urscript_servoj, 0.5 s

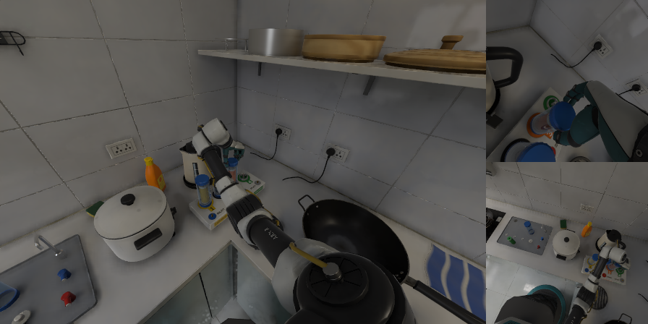R joints 52 20 66 -21 -102 60, 561 -500 1004, -1 0 -100, 15 -99 0, 58, tips 15 10 125, 24 83 126, 6 82 126, -10 42 58, -22 41 52. Torso joints 347. Base. Head -45 34. Camera 74 -67 1465, 56 -59 -58, -71 -71 3
servoj([0.9003, 0.3573, 1.1566, -0.3707, -1.7716, 1.0428])
rq_move(101)
set_thumb([0.015, 0.010, 0.125])
set_index([0.024, 0.083, 0.126])
set_middle([0.006, 0.082, 0.126])
set_ring([-0.010, 0.042, 0.058])
set_little([-0.022, 0.041, 0.052])
set_torso([0.347])
set_base([0.000, 0.000, 0.0000])
set_head([-0.7867, 0.5913])

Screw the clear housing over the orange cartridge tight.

servoj([0.6864, 0.6370, 1.4991, 0.3989, -1.5506, 0.2765])
rq_move(103)
set_thumb([0.015, 0.011, 0.125])
set_middle([0.006, 0.083, 0.126])
set_ring([-0.010, 0.041, 0.065])
set_little([-0.021, 0.039, 0.058])
set_base([0.000, 0.000, 0.0005])
set_head([-0.7855, 0.5916])
